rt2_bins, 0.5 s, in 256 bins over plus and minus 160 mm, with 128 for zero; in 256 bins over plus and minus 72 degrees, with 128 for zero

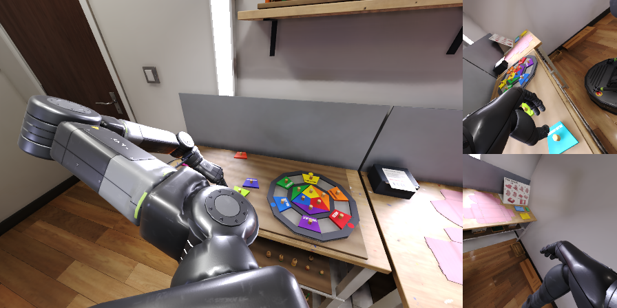R 312 -386 552, 0 0 -100, 100 0 0, 96, tips 15 -12 123, 21 106 124, 4 106 125, -13 107 122, -28 104 102. L 24 542 77, 1 -1 -100, -89 46 -1, 27, tips 15 -26 125, 24 -68 125, 6 -68 125, -10 -40 66, -21 -39 60. Base. Head 79 36. Camera 30 86 583, 12 80 -59, 98 -19 -5

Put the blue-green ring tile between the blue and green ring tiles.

0 128 128 128 128 128 128 0 128 128 128 128 128 128 128 128 128 128 128 128 128 128 128 109 138 115 129 128 138 184 128 128 128 128 128 128 128 128 128 128 128 128 128 128 128 128 128 128 128 128
